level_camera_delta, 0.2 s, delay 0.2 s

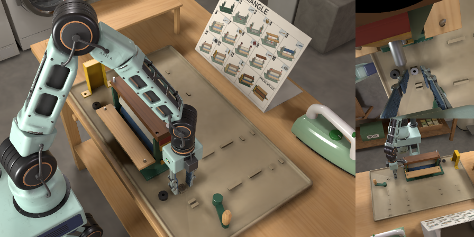R 15 1073 688, 0 100 0, 83 0 56, 40. Base. Camera 1112, 0 75 66, 100 0 0

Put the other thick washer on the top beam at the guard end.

R500504500500500500500 B500500500
